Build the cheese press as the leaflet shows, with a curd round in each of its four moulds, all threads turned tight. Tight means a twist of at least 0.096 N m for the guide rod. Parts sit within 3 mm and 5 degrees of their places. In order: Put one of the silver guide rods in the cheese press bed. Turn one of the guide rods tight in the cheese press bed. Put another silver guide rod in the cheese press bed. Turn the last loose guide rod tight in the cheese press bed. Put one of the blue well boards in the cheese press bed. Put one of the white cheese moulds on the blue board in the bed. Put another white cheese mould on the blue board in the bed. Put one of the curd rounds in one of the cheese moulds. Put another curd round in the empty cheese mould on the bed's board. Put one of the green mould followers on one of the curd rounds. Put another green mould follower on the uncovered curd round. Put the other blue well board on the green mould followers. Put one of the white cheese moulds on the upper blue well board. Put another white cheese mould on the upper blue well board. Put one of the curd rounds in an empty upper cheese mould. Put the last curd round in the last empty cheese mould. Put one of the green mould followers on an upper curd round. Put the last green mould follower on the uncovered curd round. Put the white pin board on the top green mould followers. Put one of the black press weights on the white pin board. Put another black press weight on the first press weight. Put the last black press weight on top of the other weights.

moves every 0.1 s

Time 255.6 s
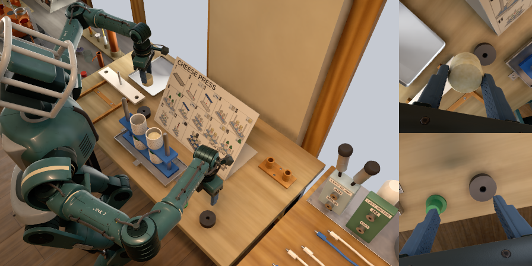C551 R509771399500600500570500429073e469709336 L450757524500600501473501404045e387710562

L500481447
L500482446
L500483446e535475481
L499485445e535473477
L497488444e536475473
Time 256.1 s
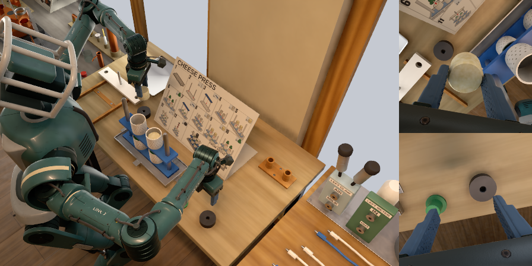C551 R509771399500600500570500429073e469709336 L450748494500600500473500404045e405698554

L495492445e535478471
L495496450e532482470
L495501458500500500500e526485473
L496503472
L498501487
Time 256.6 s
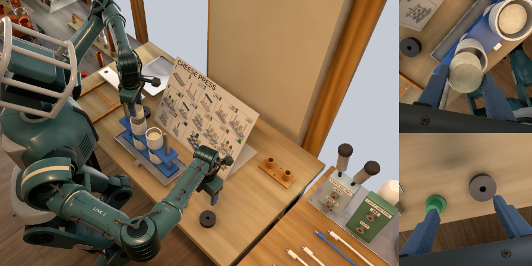C551 R509771399500600500570501429073e469709336 L447746470500600501473501404045e420689540

hold
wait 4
L501500500
hold
hold
hold
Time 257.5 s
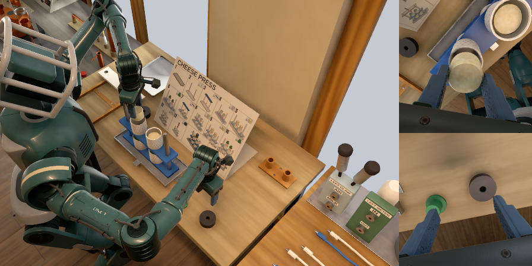C551 R509771399500600500570501429073e469709336 L447746470500600500473500404045e421689539

L500510500
L500519499
L499520499
L499516500
L500512500
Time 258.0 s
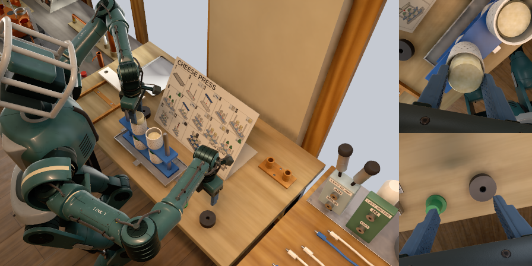C551 R509771399500600500570501429073e469709335 L447754469500600500473500404045e423692539

L500509500
L500506500
hold
hold
hold
L500499500500500500518
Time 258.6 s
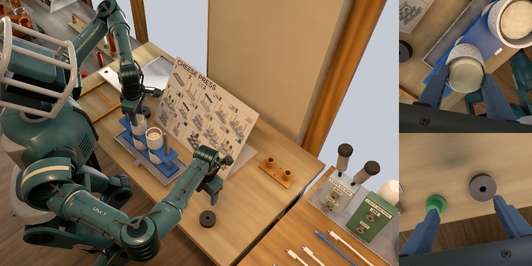C551 R509771399500600500570501429073e469709336 L447757469500600500473500404045e424693540

hold
hold
hold
hold
hold
L500496502
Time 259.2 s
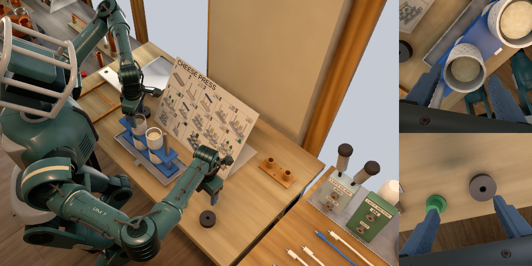C551 R509771399500600500570501429073e469709336 L447757469500600500473500404063e424693540

L501488505
L504486514499502498500
L507491528498504495500
L510497542498504494500e465514531
L512502550497505493500e457519533
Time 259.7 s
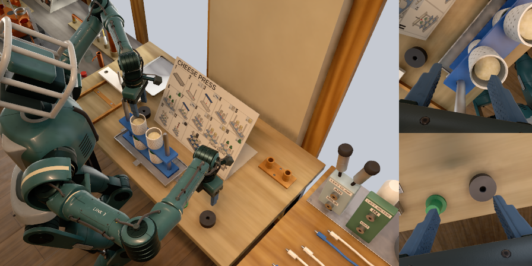C551 R509771399500600500570501429073e469709335 L450752481506600498469500405063e413696549

L514505553497506492500
L514508553497506492500
L515508552497505492500
L516507552497505492500
L517507552497506492500
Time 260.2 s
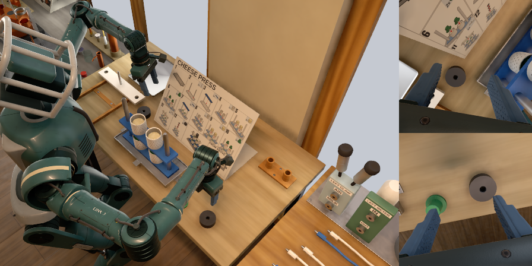C551 R509771399500600500570501429073e469709335 L458755510520597490459499409063e389710562

L519508551497506492500
L523509549497506492500
L527510547496506492500
L531511544496506492500e501503500
L535512541496506492500
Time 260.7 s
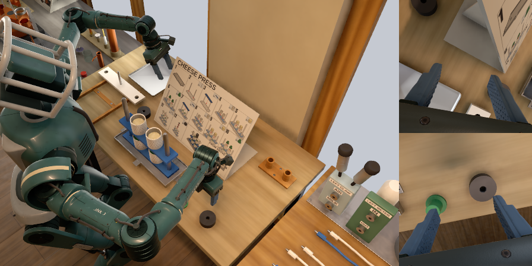C551 R509771399500600500570500429073e469709335 L471761537532593480449499414063e381717564

L540513535495506491500
L545516527494506491500
L548518516494506491500
L550519503494506491500
L550520490494506491500e543509488
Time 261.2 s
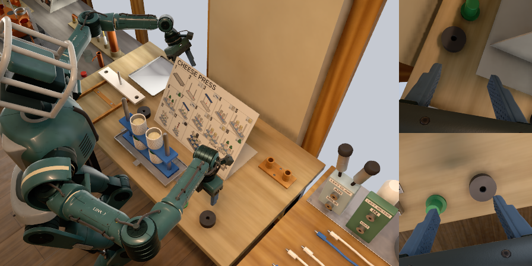C551 R509771399500600500570500429073e469709336 L495770550543584466439499421063e397721562

L548521478494506492500
L546521469495506492500
L543521464494506493500
L536520465494505494500
L528518469495504495500
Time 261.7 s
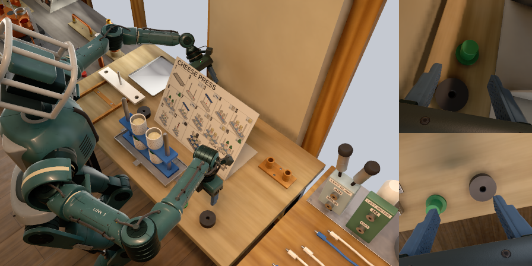C551 R509771399500600500570500429073e469710335 L518782536548574453430500428063e418730552

L518512477497503496500
L508505489
L502501497
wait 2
L500500499
hold
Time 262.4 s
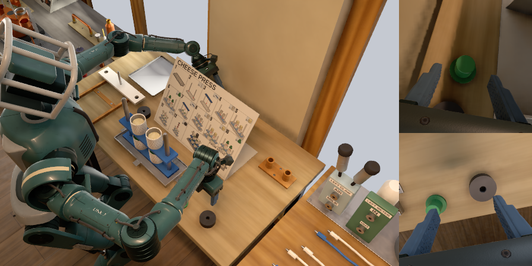C551 R509771399500600500570501429073e469710336 L522785530550571450428500430063e422734549

hold
L500500499
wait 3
L504508496500500500488
L508515492e510505491
L510517490
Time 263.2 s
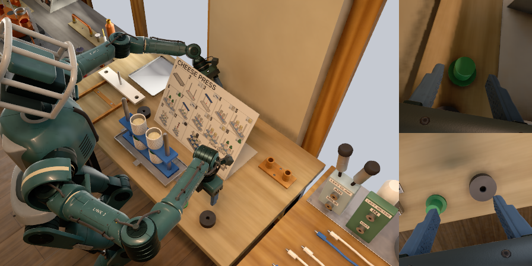C551 R509771399500600500570500429073e469710336 L524788528549571449428500430053e424735547

L510514491
L508512491
L506509493
L504505497
L502501499
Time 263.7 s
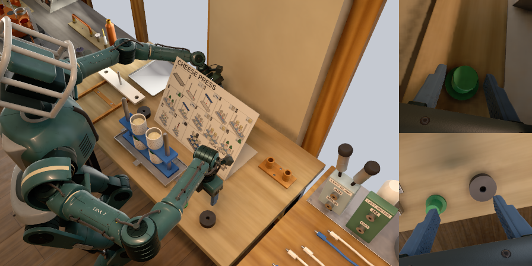C551 R509771399500600500570501429073e469709336 L528794525549571449428500430051e429738542

L500500500
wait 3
L500500501
hold
L500500501
hold
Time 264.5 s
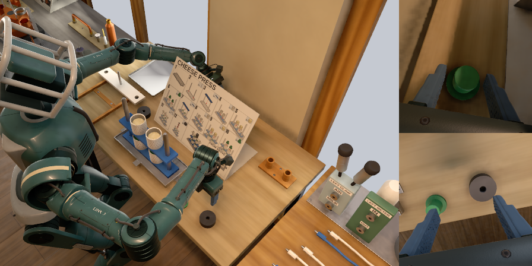C551 R509771399500600500570501429073e469709336 L528794525550571450429500430051e429738542

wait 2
L500500500500500500460
L500500500500500500460
L500500500500500500460
L500500500500500500460
hold
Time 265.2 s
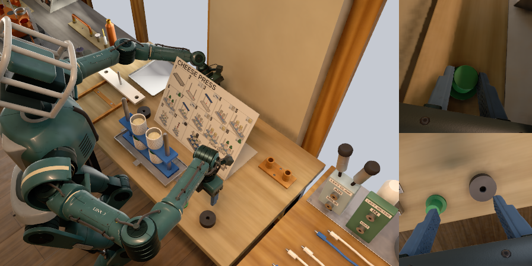C551 R509771399500600500570501429073e469709335 L528794525550571450429500430031e429738542

hold
L500495500
L500487500
L500474500
L500461499500499500500
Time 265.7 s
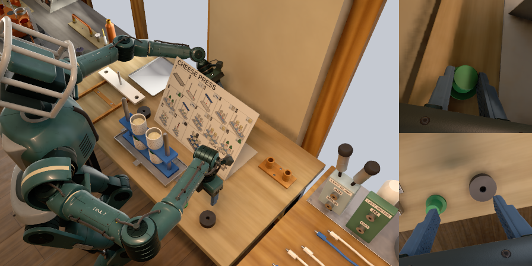C551 R509771399500600500570501429073e469709335 L528786525550571450429500430030e428735544

L499451498e494472509
L498447498500498500500e494468509
L498444496500497501500
L497444494500496501500
L496446492500496500500
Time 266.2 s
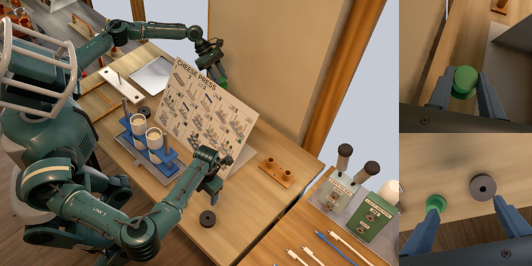C551 R509771399500600500570501429073e469710335 L527756522552571453433500426030e424720548

L494446491500495500500e489473504
L493449489500494500500e491471502
L491455488500494500500e489475502
L488459485499493500500e488476502
L484459481500492500500
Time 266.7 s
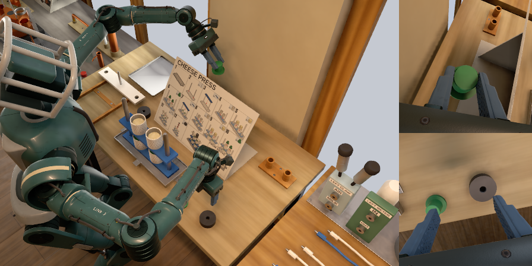C551 R509771399500600500570501429073e469709336 L522731515558571459443500418030e418705549

L480464476500491500500
L477472474500491500500
L473481470500490500500
L469489465500488501500
L466498463500487501500e483478498
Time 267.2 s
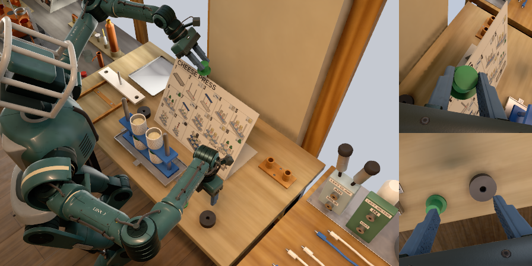C551 R509771399500600500570501429073e469709336 L507719499565571472460500408030e408694550

L465508462500486500500e486477495
L465516463499486500500e491479492
L466522464499487501500
L467525465500488501500
L468525465500488500500
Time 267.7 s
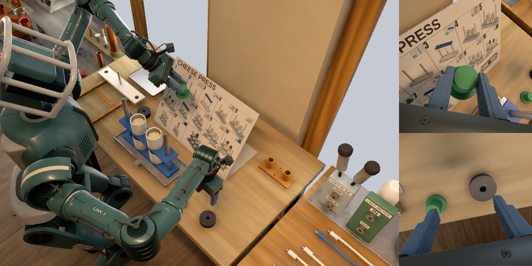C551 R509771399500600500570501429073e469709336 L488729478570571489483501401030e405683545

L467525466500487500500
L466525465499487501500e521477466
L466524465499487501500
L467523466500487500500
L470522469500489500500
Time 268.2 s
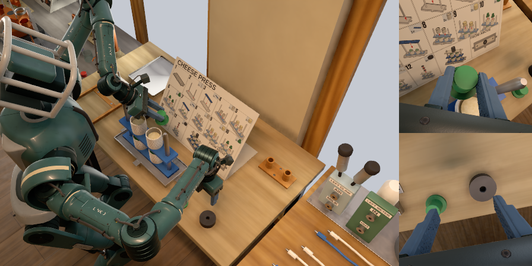C551 R509771399500600500570500429073e469709336 L470742459571570505507500400030e418671525

L475518474500491500500
L483512483499494500500
L493506493499497500500
hold
L500500500
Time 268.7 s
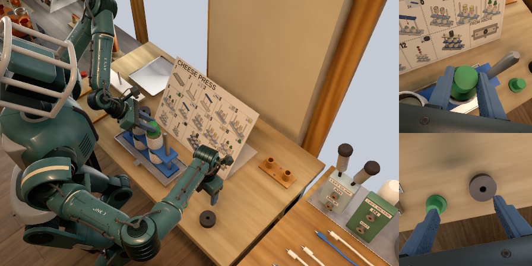C551 R509771399500600500570500429073e469709336 L464747453570571510514500401030e424669511

Le497497498
hold
hold
hold
L500506499
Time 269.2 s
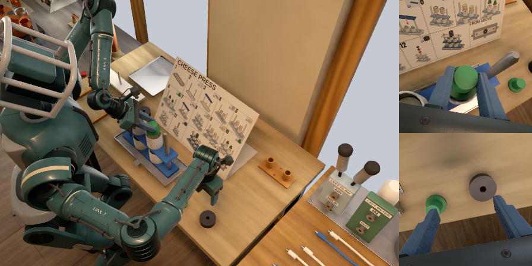C551 R509771399500600500570501429073e469709336 L464747453570571510514499401030e424668511

L500513499
L500514499
L500511500
L500509500
L500508500
